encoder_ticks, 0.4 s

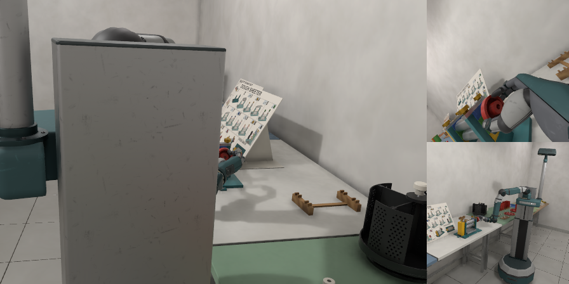R joints 49 90 84 -90 82, 507 -463 975, 98 -22 0, -21 -96 17, 52, tips 15 12 124, 21 79 125, 4 80 125. Torso joints 849. Base. Camera -686 156 1389, 87 -42 -26, -42 -91 6
2608,3078,3002,1022,2985,52,15,12,124,21,79,125,4,80,125,849,0,0,2048

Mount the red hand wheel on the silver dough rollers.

2607,3075,3002,1029,2989,37,17,37,120,20,63,122,4,70,123,849,0,0,2048
